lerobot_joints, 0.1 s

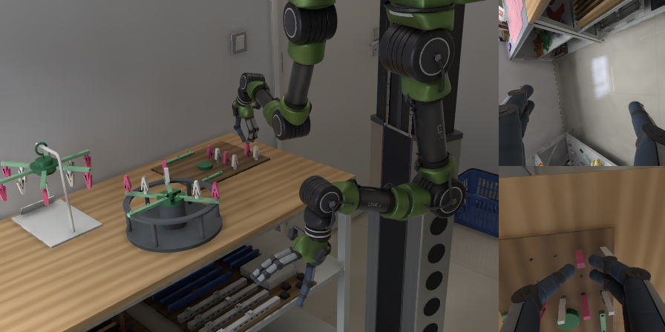R joints 96 17 87 13 -72 156, 48 -752 82, -3 10 -99, -30 95 10, 18, tips 0 -18 145, 12 18 146, -12 17 146. L joints 0 -20 130 0 -105 0, 431 220 124, 71 1 -71, -71 0 -71, 126, tips 0 75 145, 12 -74 147, -12 -74 147. Torso joints 695. Base. Camera 967 1251 955, -38 -83 -41, -90 44 -5
{"right_j1.pos": 95.5, "right_j2.pos": 16.9, "right_j3.pos": 86.6, "right_j4.pos": 13.4, "right_j5.pos": -72.0, "right_j6.pos": 156.5, "right_grip.pos": 15, "right_thumb_x.pos": 0.0, "right_thumb_y.pos": -18.1, "right_thumb_z.pos": 145.4, "right_index_x.pos": 11.5, "right_index_y.pos": 17.6, "right_index_z.pos": 146.3, "right_middle_x.pos": -11.5, "right_middle_y.pos": 17.3, "right_middle_z.pos": 146.5, "left_j1.pos": -0.2, "left_j2.pos": -20.0, "left_j3.pos": 129.8, "left_j4.pos": -0.2, "left_j5.pos": -104.7, "left_j6.pos": 0.4, "left_grip.pos": 100, "left_thumb_x.pos": 0.0, "left_thumb_y.pos": 75.2, "left_thumb_z.pos": 145.4, "left_index_x.pos": 11.5, "left_index_y.pos": -74.1, "left_index_z.pos": 146.5, "left_middle_x.pos": -11.5, "left_middle_y.pos": -74.1, "left_middle_z.pos": 146.5, "t1.pos": 694.9, "forward.pos": 0.0, "left.pos": 0.0, "turn_left.pos": 0.0}

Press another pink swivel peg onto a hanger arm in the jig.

{"right_j1.pos": 95.4, "right_j2.pos": 16.5, "right_j3.pos": 81.6, "right_j4.pos": 13.8, "right_j5.pos": -66.6, "right_j6.pos": 155.2, "right_grip.pos": 15, "right_thumb_x.pos": 0.0, "right_thumb_y.pos": -17.6, "right_thumb_z.pos": 145.2, "right_index_x.pos": 11.5, "right_index_y.pos": 17.0, "right_index_z.pos": 146.2, "right_middle_x.pos": -11.5, "right_middle_y.pos": 16.6, "right_middle_z.pos": 146.4, "left_j1.pos": -0.2, "left_j2.pos": -20.0, "left_j3.pos": 129.8, "left_j4.pos": -0.2, "left_j5.pos": -104.7, "left_j6.pos": 0.4, "left_grip.pos": 100, "left_thumb_x.pos": 0.0, "left_thumb_y.pos": 75.2, "left_thumb_z.pos": 145.4, "left_index_x.pos": 11.5, "left_index_y.pos": -74.1, "left_index_z.pos": 146.5, "left_middle_x.pos": -11.5, "left_middle_y.pos": -74.1, "left_middle_z.pos": 146.5, "t1.pos": 694.9, "forward.pos": 0.0, "left.pos": 0.1, "turn_left.pos": 0.0}
